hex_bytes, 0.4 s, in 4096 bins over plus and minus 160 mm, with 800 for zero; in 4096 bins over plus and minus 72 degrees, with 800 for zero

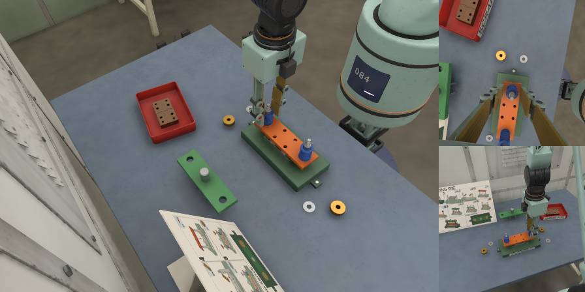R 92 681 602, 0 100 0, 81 0 58, 48. Base. Camera 790, -5 81 59, 100 6 0

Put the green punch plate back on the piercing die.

7E976A4D5800800800B99800800800
